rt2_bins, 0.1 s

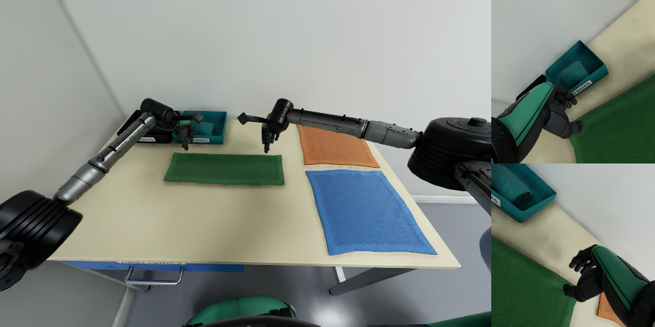R 624 -166 875, -3 0 -100, 99 -15 -3, 36, tips 15 21 125, 21 72 125, 4 72 126, -12 72 122, -28 75 109. L 674 133 877, -1 2 -100, -99 15 2, 36, tips 15 -22 124, 21 -72 125, 4 -72 125, -13 -72 121, -27 -74 109. Base. Head -8 42. Camera 122 -12 1330, 67 -10 -73, -14 -99 1

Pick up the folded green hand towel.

0 125 131 132 128 126 127 160 128 128 128 128 128 128 128 128 128 128 128 128 128 128 128 127 132 133 128 128 128 161 128 128 128 128 128 128 128 128 128 128 128 128 128 128 128 128 128 128 128 128
